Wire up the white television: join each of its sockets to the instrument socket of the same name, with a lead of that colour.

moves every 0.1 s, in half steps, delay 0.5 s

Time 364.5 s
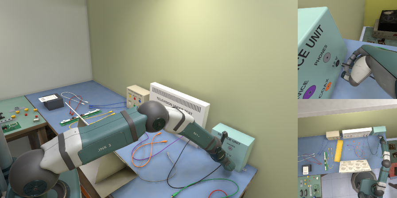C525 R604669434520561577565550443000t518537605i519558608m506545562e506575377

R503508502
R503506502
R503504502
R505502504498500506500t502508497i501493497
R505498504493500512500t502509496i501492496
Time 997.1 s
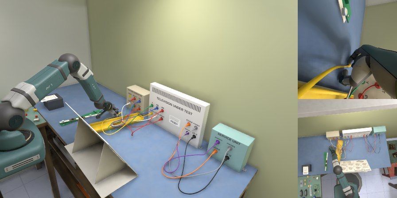C525 R455680553565574517475500597014t517527606i517567608m506543574e409565474

hold
hold
Ri500499500
hold
hold
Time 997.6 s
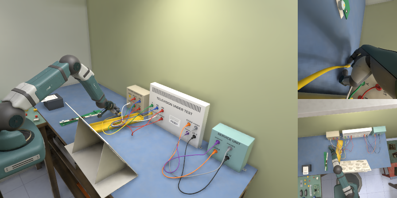C525 R457680556565574516475500597014t517527606i517568608m506543574e409567474

R502500501
R503500502
R502502504
R502502504
Ri500501500
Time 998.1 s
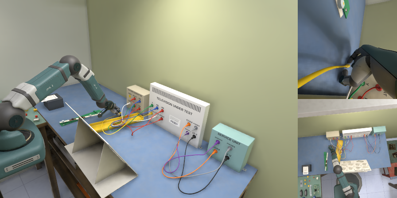C525 R457680556565574517475500597014t517527606i517567608m506543574e409567474

hold
hold
hold
hold
Rt501505500i501496500
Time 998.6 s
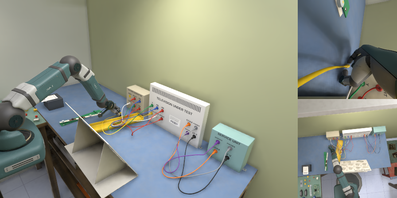C525 R457680557565574516475500597014t517527606i517567607m506543574e409568475

R500500500
Ri500495500
Ri500495500
hold
Rt500498500i501495500
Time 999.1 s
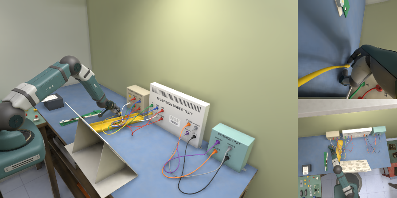C525 R457680557565574516475500597014t517527606i517567607m506543574e409568475

Rt500496500i501495500
Rt500497500
Ri500495500
Ri500495500
Ri500495500
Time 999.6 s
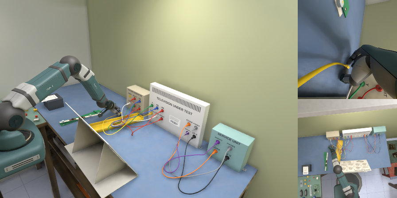C525 R457680557565574517475500597006t518531606i518561608m506543574e409568475

Ri500500499
Rt500504499i500498498m500500499
Rt500508497i501494496m500500497
R500500500t501511496i502491495
Rt500505498i501494497m500500497
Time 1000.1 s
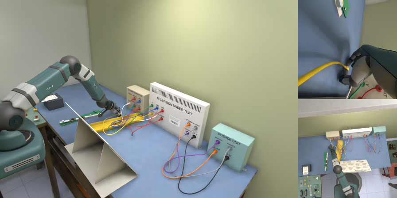C525 R457680557565574517475500597006t517528606i519555608m506543574e409568475

R500500500t500505497i501493495m500500497
Rt500505496i501491494m500500497
Rt500504497i502492495m500500497
R500500500t500505496i502490494m500500497
R494500498t500506496i502489493m500500497
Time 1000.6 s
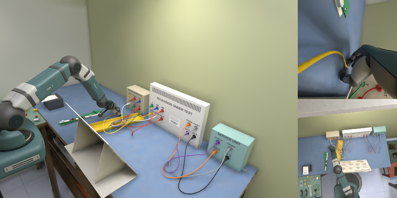C525 R457680557565574517475500597001t518533606i520554607m506543571e409567475

R486500492500498500500t501509495i502486492m500500497
R483500489m500500497
R481500488500498500500t500505497i502489495m500501498
R480500487500498500500t500504497i502491496
R480500487500498500500t500503498i502492496m500501499
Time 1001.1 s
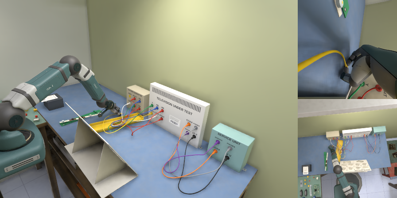C525 R457680557565574517475500597000t518534606i520555608m506543567e409567474

R483502489500498500500m500501499
R486502492t500504497
R491504493t499505496i500491494
Rt500506496i501490493
R500502500t500507495i502489492
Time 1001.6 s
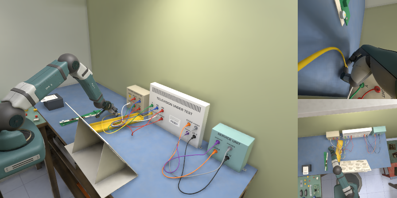C525 R452680554564574518473500596001t518533607i519554609m506544563e407564474

Rt501508495i503487492
Rt500507497i502490494
R501502498t500502499i501496498
Rt500499500i500501500
R502502497t500496501i499503500
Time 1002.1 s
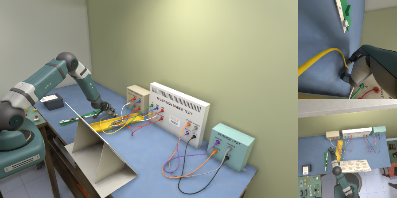C525 R449680553564574519473500596001t518533607i519554609m506545562e406563474

R504502495t500495501i499505500
hold
Rt500497500i499503500
Rt500498499
hold
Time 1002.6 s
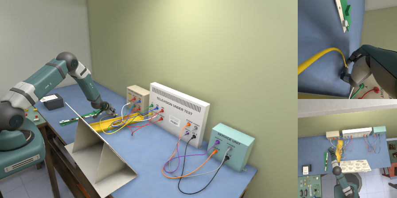C525 R449680552564574518473500596002t518533607i519555609m506545562e406563474

Rt501499500
R502500501t501503500
R505500504
R508500506t500503500
R508500509t500502500
